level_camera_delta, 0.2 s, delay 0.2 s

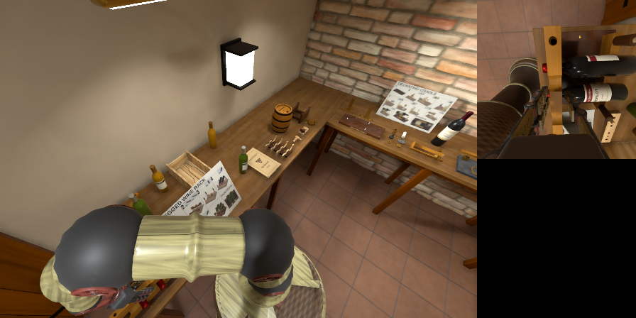R -370 891 93, 14 98 16, -76 0 65, 36. Base. Camera 1862, 0 76 65, 100 0 0

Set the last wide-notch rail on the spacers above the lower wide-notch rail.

R499471501 B500500500
